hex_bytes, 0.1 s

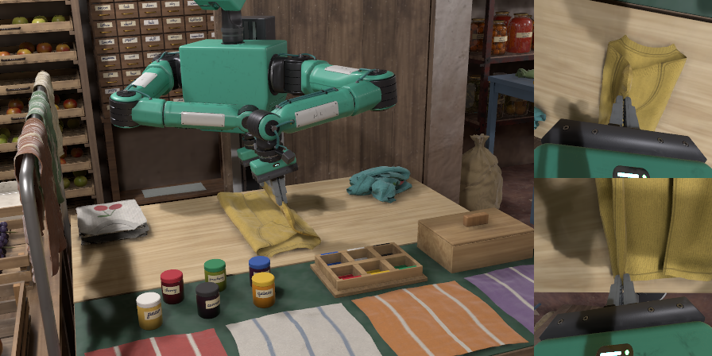R -33 635 1846, 17 98 7, -93 18 -33, 4. L 17 580 1536, 17 98 7, -93 19 -33, 3. Base. Camera 1462, -1 32 95, 100 4 0

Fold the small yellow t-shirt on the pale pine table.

8098248078308117F9F4A7FE879836800800800FFF800800800
